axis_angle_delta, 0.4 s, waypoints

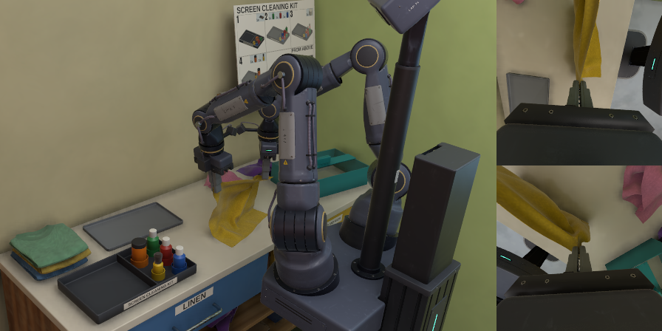R 414 -86 142, 0 0 -100, 70 -71 0, 2. L 423 116 158, 0 -18 -98, -100 0 0, 2. Base. Camera -549 1070 854, 61 -68 -41, -72 -69 7

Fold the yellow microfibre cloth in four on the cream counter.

right position: 4.2 0.0 -3.2; rotation: -0.38 -0.92 0.12 0.2; gripper: 0.0
left position: 4.1 0.0 -3.5; rotation: -0.17 -0.95 0.25 0.2; gripper: 0.0
base: 0.0 0.0 0.0
